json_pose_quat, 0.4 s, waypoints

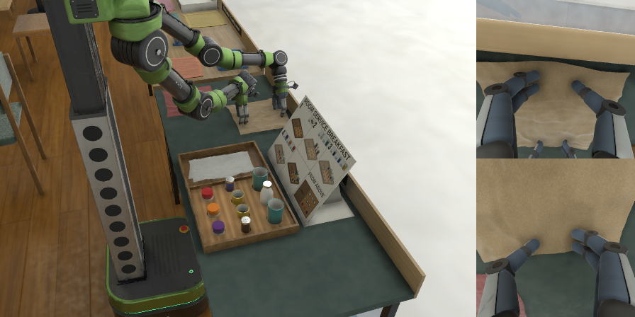R 477 243 20, 0 -1 -100, 5 -100 1, 49, tips 0 -34 146, 12 32 147, -12 32 147. L 669 263 20, 0 0 -100, 5 -100 0, 49, tips 0 34 146, 12 -32 147, -12 -33 147. Base. Camera 105 -1379 1135, 17 76 -63, 98 -22 -1
{"right": {"position": [0.477, 0.243, 0.020], "rotation": [0.004, 1.000, 0.027, -0.001], "gripper": 0.049, "thumb": [0.000, -0.034, 0.146], "index": [0.012, 0.032, 0.147], "middle": [-0.012, 0.032, 0.147]}, "left": {"position": [0.669, 0.263, 0.020], "rotation": [0.002, -1.000, -0.027, 0.001], "gripper": 0.049, "thumb": [0.000, 0.034, 0.146], "index": [0.012, -0.032, 0.147], "middle": [-0.012, -0.033, 0.147]}, "base": [0.000, 0.000, 0.000]}

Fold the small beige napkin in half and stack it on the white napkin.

{"right": {"position": [0.477, 0.243, 0.014], "rotation": [0.003, 1.000, 0.023, 0.002], "thumb": [0.000, -0.033, 0.146], "index": [0.012, 0.033, 0.147]}, "left": {"position": [0.669, 0.263, 0.014], "thumb": [0.000, 0.032, 0.146], "index": [0.012, -0.033, 0.147], "middle": [-0.012, -0.031, 0.147]}}
